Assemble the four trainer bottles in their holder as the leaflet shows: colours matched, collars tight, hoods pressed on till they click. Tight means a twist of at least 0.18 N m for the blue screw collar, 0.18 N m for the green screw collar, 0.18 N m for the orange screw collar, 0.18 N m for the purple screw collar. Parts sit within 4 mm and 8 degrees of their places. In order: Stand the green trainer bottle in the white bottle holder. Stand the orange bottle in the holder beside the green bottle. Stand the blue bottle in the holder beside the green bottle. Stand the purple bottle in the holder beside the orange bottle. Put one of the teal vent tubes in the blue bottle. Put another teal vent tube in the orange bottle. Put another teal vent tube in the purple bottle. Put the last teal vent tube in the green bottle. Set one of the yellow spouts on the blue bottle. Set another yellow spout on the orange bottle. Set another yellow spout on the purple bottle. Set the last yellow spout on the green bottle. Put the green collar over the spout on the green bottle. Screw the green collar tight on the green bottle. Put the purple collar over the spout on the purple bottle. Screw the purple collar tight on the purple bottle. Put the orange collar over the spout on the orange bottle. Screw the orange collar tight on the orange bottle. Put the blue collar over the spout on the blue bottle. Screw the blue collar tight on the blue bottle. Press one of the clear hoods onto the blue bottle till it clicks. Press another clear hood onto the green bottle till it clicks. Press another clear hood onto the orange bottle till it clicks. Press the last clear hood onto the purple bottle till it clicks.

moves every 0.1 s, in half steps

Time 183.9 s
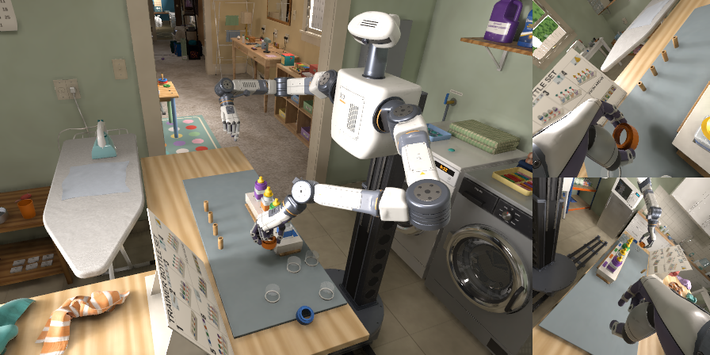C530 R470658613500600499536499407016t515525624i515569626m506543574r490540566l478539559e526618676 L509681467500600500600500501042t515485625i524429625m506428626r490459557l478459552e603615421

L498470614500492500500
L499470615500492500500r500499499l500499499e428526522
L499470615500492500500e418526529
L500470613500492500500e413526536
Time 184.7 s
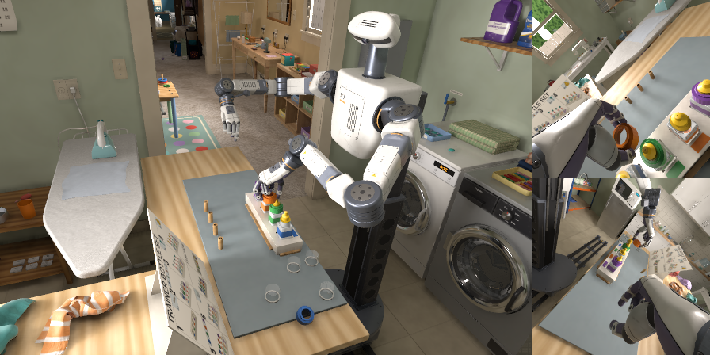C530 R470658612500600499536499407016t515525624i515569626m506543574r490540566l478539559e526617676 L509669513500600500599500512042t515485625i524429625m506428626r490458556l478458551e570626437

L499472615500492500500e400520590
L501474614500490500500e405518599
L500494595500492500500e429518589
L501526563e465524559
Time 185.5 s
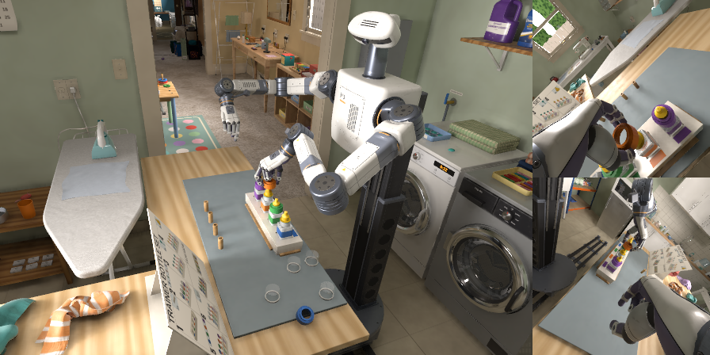C530 R470658612500600499536499407016t515525624i515569626m506543574r490540566l478539559e526617676 L510670536500600500598500518042t515485625i524429625m506428626r490458556l478458551e551633459

hold
hold
hold
L498504501497498499500
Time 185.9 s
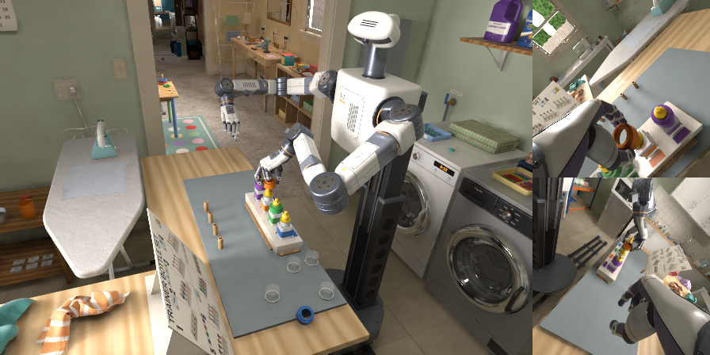C530 R470658613500600499536499407016t515525624i515569626m506543574r490540566l478539559e526617676 L510670536500600500598500518042t515485625i524429625m506428626r490458556l478458551e551633459

L495508503495498498500
L496518505495500498500
L496528502
L500536500
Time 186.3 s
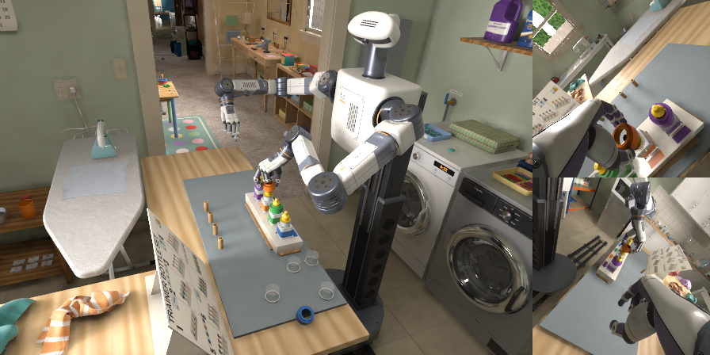C530 R470658613500600499536499407016t515525624i515569626m506543574r490540566l478539559e526617676 L509675536501600497598500518042t515485625i524429625m506428626r490458556l478458551e550634461

L501536497
L502532499
L500526500
L500522500
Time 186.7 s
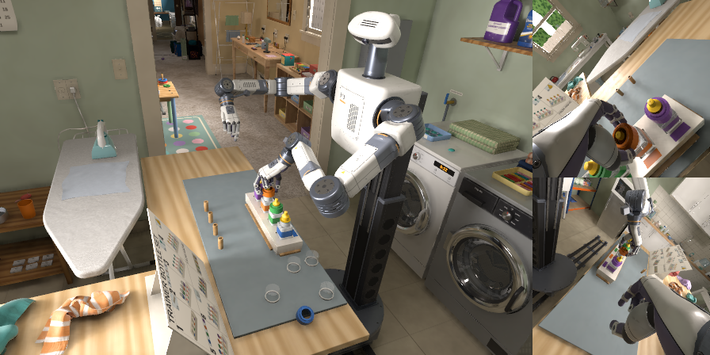C530 R470658612500600499536499407016t515525624i515569626m506543574r490540566l478539559e526617676 L509681536500600497598500518042t515485625i524429625m506428625r490458556l478458551e552637461

L500516500
L502512499
L500504500
hold
Lt500481497i500507499m499511497
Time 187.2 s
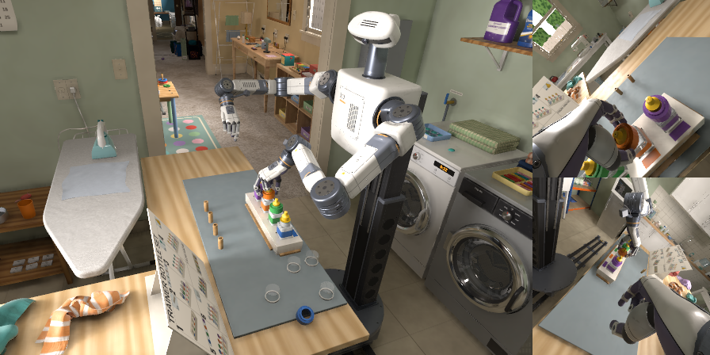C530 R470658613500600499536499407016t515525624i515569626m506543574r490540566l478539559e526617676 L509682536501600497598500519042t515485625i524429625m506428625r490458556l478458551e553638461

hold
L500500500500522500500e501482481
L501500502500562500500
L503502501500594500500e523442427
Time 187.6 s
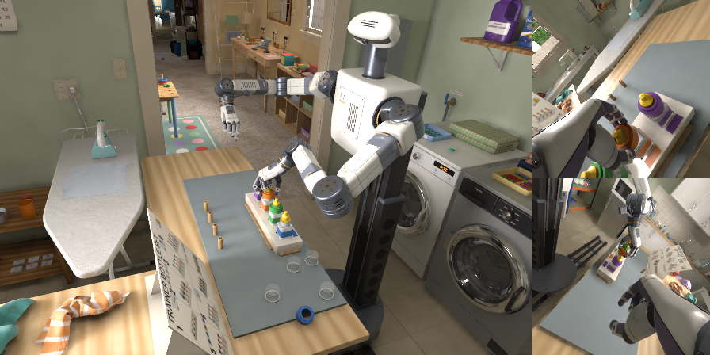C530 R470658613500600499536499407016t515525624i515569626m506543574r490540566l478539559e526618676 L509682537500600497600500492041t515485625i524429625m505428626r490458556l478458551e554634457

L504502500500608500500
L504500500500606500500
L503502501502604499500e503418458
L503502501502596499500e485404476
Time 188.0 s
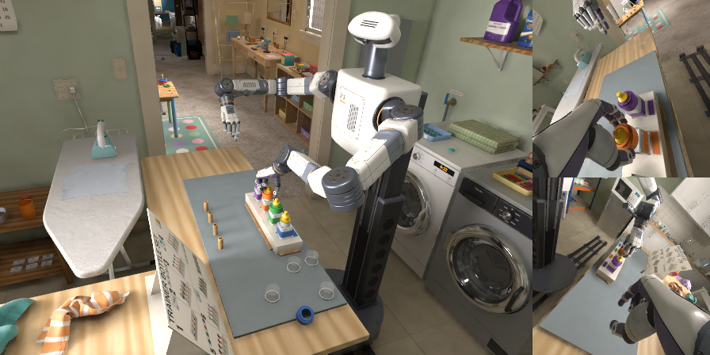C530 R470658613500600499536499407016t515525624i515569626m506543574r490540566l478539559e526618676 L510683537498600497569499427041t515485625i525429625m505428626r490458556l478458551e557620445

L502502499502582499500
L502502499502572499500
L501502497502566499500
L499500498500564500500
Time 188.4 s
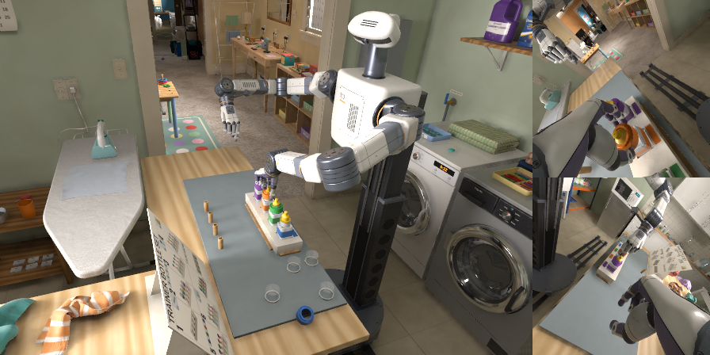C530 R470658613500600499536499407016t515525624i515569626m506543574r490540566l478539559e526617676 L510683536497600499526500403041t515485625i525429625m505428626r490458556l478458551e552605445

L500500500500566500500e496540513
L502500499502570499500e499564516
L503502496501582497500
L501502497500596500500
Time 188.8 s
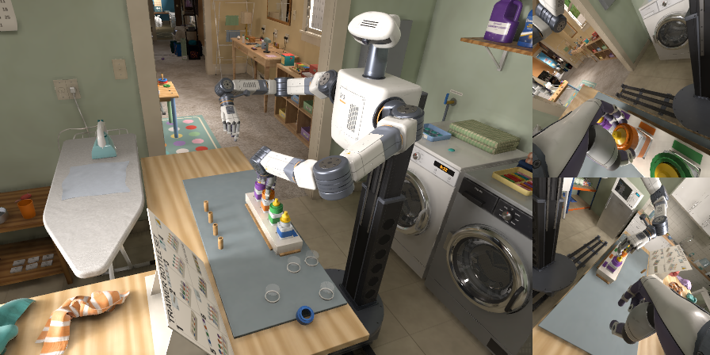C530 R470658612500600499536499407016t515525624i515569626m506543574r490540566l478539559e526618676 L510683536497600501474500403041t515485625i525429625m505428626r490458556l478458551e550614449

L500502500500606500500
L500502500500608500500e447506580
L499500498500610500500
L498500496498610501500
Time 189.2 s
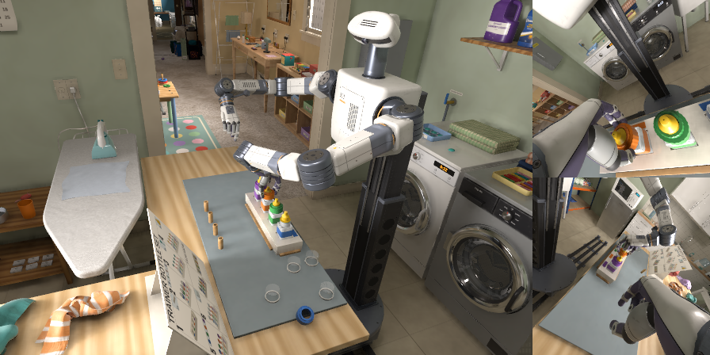C530 R470658613500600499536499407016t515525624i515569626m506543574r490540566l478539559e526617676 L510683536499600504415501447041t515485625i525429625m505428626r490458556l478458551e541616464

L499502498498608501500e455484587
L499500498498608501500
L496500497498608501500e472494576
L496502497498608501500t500484498i499506499m501510497e486518564
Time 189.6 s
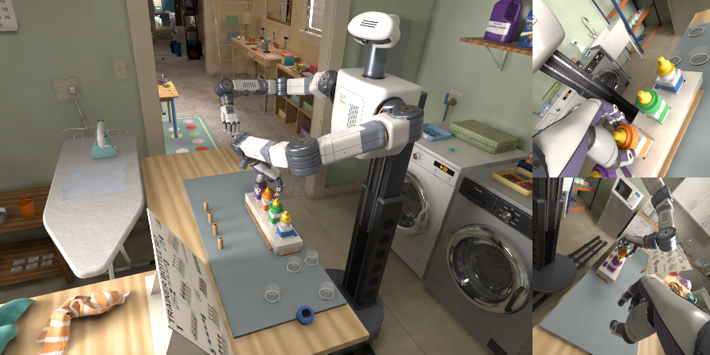C530 R470658613500600499536499407016t515525624i515569626m506543574r490540566l478539559e526618676 L510683536501600504402501519041t515485625i525429625m505428626r490458556l478458551e534614480

L497502499498578501500t500493500i499503500m500504499
L497500499496542502500t500501500i500499500m500499500
L499500498497514504500t500502500i500497500m499497500
L500500500499502503500t500504500i500495500m500495500
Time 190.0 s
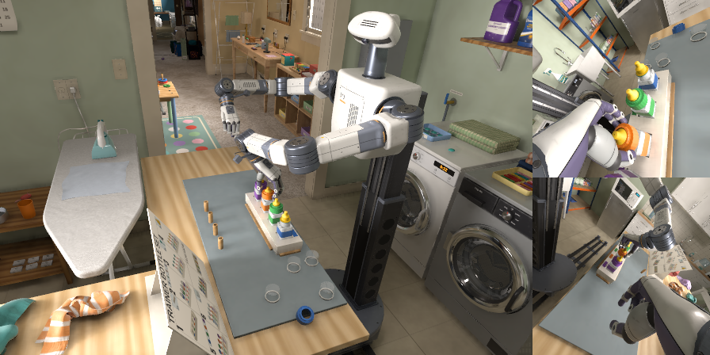C530 R470658613500600499536499407016t515525624i515569626m506543574r490540566l478539559e526617676 L510683535502600503411500545046t516487625i525426626m505425626r490458556l478458551e533616485

L498500501496464502500t499507499i500489499m500489499r500500503l500502503
L498498505492422502500t499504500i500491500m501492500r500501504l500501503
L499500503494392501500t499500500i499495500r500502507l501502506
L499500503498386501500l500500503
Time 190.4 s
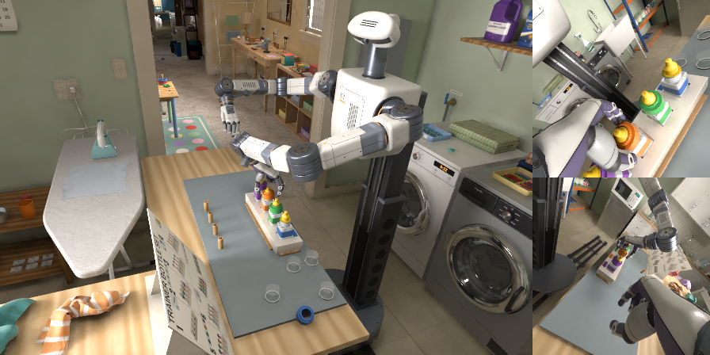C530 R470658613500600499536499407016t515525624i515569626m506543574r490540566l478539559e526617676 L510683536500600499400500492059t515491625i524417625m506417626r490459562l478460556e535619481

L499500498500384500500t500498500r500500504l500500503e541524415
L500500500500386500500r500500502l500500502
L500500500501384502500r500500502e555516406
L501500502501386502500
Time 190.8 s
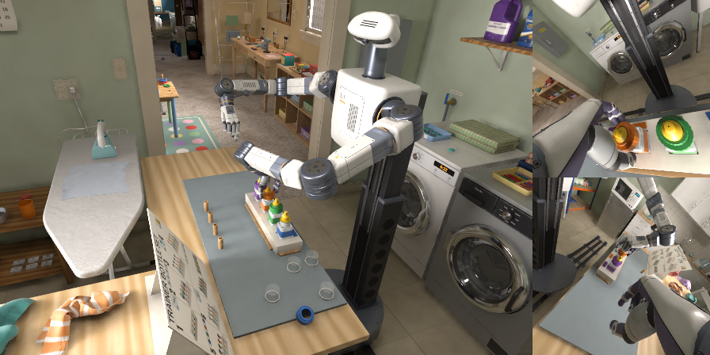C530 R470658613500600499536499407016t515525624i515569626m506543574r490540566l478539559e526618676 L510683536500600499436499423058t515490625i524417625m506417626r490459565l478460558e543624464

L499498498501386502500r500500501l501500501
L500500500503386501500e565502421
L502500499503390501500l500501501
L503498501501398502500l500501501e550502449
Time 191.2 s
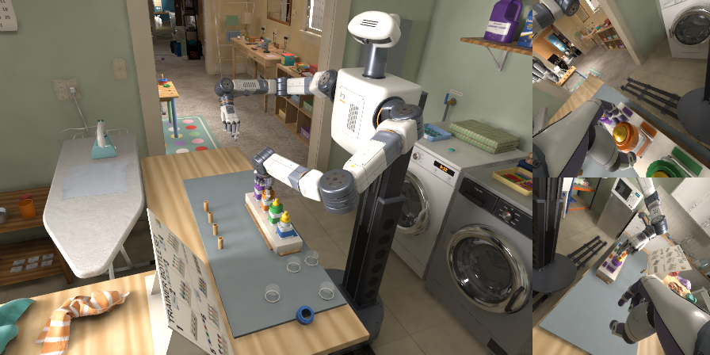C530 R470658612500600499536499407016t515525624i515569626m506543574r490540566l478539559e526617676 L509683536501600499508499400058t515490625i524417625m506417626r490459566l479461559e555624449

L502498504501402502500e557546470
L500500504501402502500e567596499
L500500500501398502500e570622527
L499500498499390503500
